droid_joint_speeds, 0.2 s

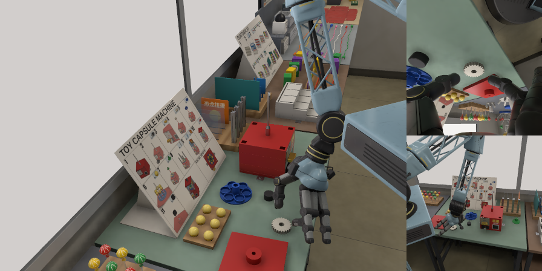R joints -16 63 6 142 -39 -37 -133, 327 247 46, -6 46 -89, -100 -9 3, 59, tips 0 -42 166, 30 124 157, 0 40 168, -30 123 158. Torso joints 697. Camera -342 672 785, 82 -24 -52, -32 -94 -7

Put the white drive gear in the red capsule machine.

[-0.09, 0.08, 0.02, -0.08, 0.08, -0.02, 0.01, 0.61, 0.000, 0.000, 0.000, 0.000, 0.000, 0.000, 0.000, 0.000, 0.000, 0.000, 0.000, 0.000, -0.001]
